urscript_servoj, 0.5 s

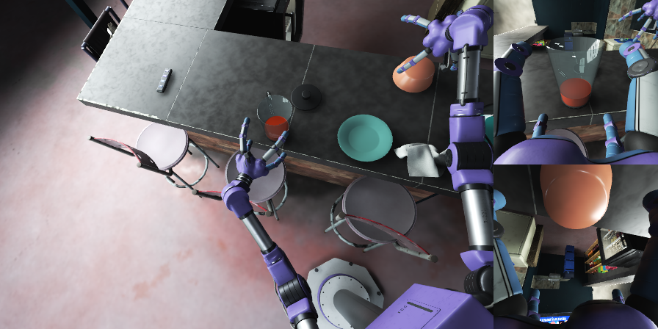R joints 75 45 40 44 -105 -10, 689 -850 155, 40 -35 -85, 92 14 37, 195, tips 0 -138 159, 136 0 163, 0 137 163, -137 0 163. L joints 46 -15 68 77 -77 98, 813 -119 121, 44 -88 -16, -59 -41 70, 195, tips 0 110 179, 110 0 179, 0 -110 179, -110 0 179. Camera 415 100 1096, 35 -9 -93, -61 -78 -15
servoj([1.3088, 0.7927, 0.6911, 0.7643, -1.8277, -0.1715]) # right
rq_move(0) # right
set_thumb([0.000, -0.138, 0.159]) # right
set_index([0.136, 0.000, 0.163]) # right
set_middle([0.000, 0.137, 0.163]) # right
set_ring([-0.137, 0.000, 0.163]) # right
servoj([0.8035, -0.2556, 1.1787, 1.3484, -1.3411, 1.7176]) # left
rq_move(0) # left
set_thumb([0.000, 0.110, 0.179]) # left
set_index([0.110, 0.000, 0.179]) # left
set_middle([0.000, -0.110, 0.179]) # left
set_ring([-0.110, 0.000, 0.179]) # left

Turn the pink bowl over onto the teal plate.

servoj([1.2985, 0.7908, 0.6693, 0.7503, -1.7871, -0.1899]) # right
set_thumb([0.000, -0.120, 0.172]) # right
set_index([0.122, 0.000, 0.171]) # right
set_middle([0.000, 0.123, 0.171]) # right
set_ring([-0.123, 0.000, 0.171]) # right
set_thumb([0.000, 0.111, 0.179]) # left
